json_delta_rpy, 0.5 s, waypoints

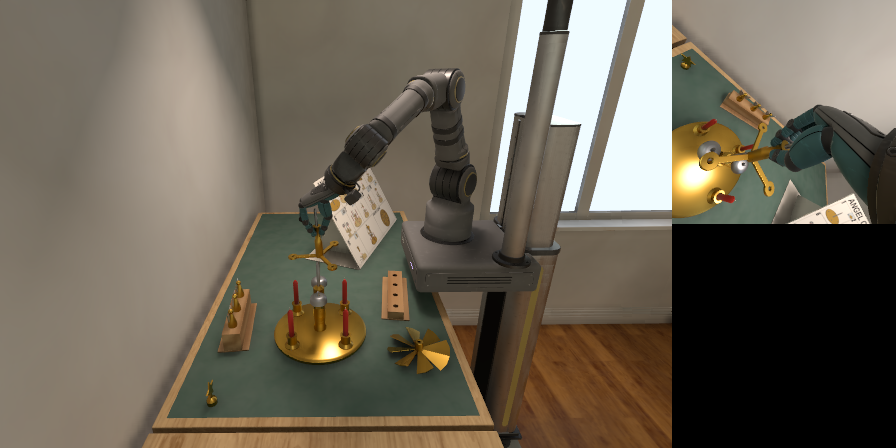R 415 268 1073, -4 -17 -98, 97 -25 0, 3, tips 13 30 104, 20 44 105, 6 47 105. Base. Camera 364 1015 1414, 1 -92 -40, -100 -1 -1

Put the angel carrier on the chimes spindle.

{"arm": {"position": {"x": 1.8, "y": -2.0, "z": -8.9}, "rotation": {"roll": 2.1, "pitch": -2.6, "yaw": 1.6}, "grip": 0.00, "thumb": {"thumb_x": 1.0, "thumb_y": 11.2, "thumb_z": -3.6}, "index": {"index_x": -1.7, "index_y": -5.7, "index_z": -1.6}, "middle": {"middle_x": -0.5, "middle_y": -7.0, "middle_z": -3.2}}, "base": {"forward": 0.2, "left": -0.2, "turn_left": 0.0}}
